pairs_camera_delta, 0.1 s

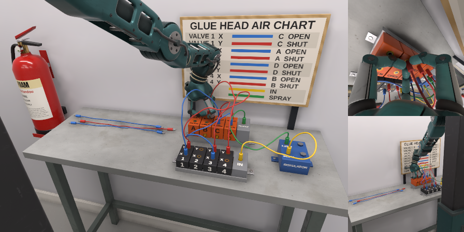R 131 3 918, 35 83 42, 93 -25 -28, 13, tips 0 -9 127, 15 9 137, -16 9 137. Base. Camera 534, -5 -87 -48

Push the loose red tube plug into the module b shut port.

position x=+0 y=-2 z=-1 rotation rx=+1.7 ry=+1.0 rz=+2.6 grip=+3 thumb thumb_x=+0 thumb_y=-4 thumb_z=+5 index index_x=+1 index_y=+1 index_z=+0 middle middle_x=-1 middle_y=+1 middle_z=+0 | base forward=+0 left=+0 turn_left=+0.0
